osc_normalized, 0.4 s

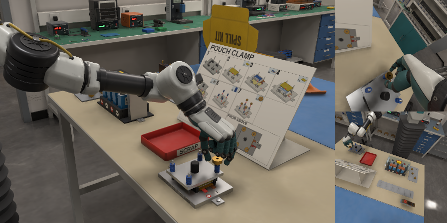R 276 -804 79, 0 0 -100, 12 -99 0, 18, tips 15 24 124, 15 71 126, 7 43 74, -10 42 64, -22 40 58. Base. Camera -400 -1070 514, 79 47 -40, 51 -86 -1

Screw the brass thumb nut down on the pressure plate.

[0.000, 0.000, 0.000, 0.000, 0.000, 0.000, 0.80, -0.002, 0.028, 0.000, 0.001, -0.052, 0.001, 0.000, 0.000, 0.000, 0.000, -0.008, 0.015, -0.002, -0.007, 0.007, 0.000, 0.000, 0.000]
